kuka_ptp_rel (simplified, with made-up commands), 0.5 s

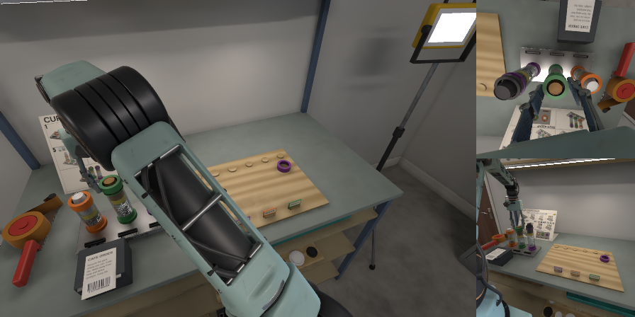R joints -35 44 -13 64 9 73 3, 576 287 204, 0 0 -100, -33 94 0, 58. Torso joints 396. Base. Camera -1 104 691, 71 -27 -65, -36 -93 0

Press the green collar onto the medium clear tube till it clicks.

PTP_REL {A1 0.15, A2 1.63, A3 0.34, A4 1.11, A5 0.16, A6 -2.59, A7 -0.13}
GRIP(43.8)
